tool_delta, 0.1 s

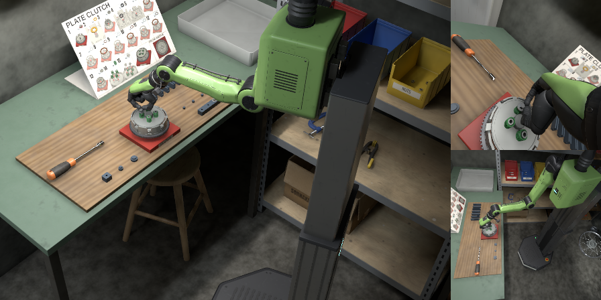R -231 1352 1614, 0 100 0, -91 0 42, 0, tips 15 37 106, 19 53 108, 7 45 70, -10 42 62. Base. Camera 2317, 3 69 73, 100 -4 0

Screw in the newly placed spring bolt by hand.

R502499500500500500504t503495500i499506500m500500499r500500500 B500500500
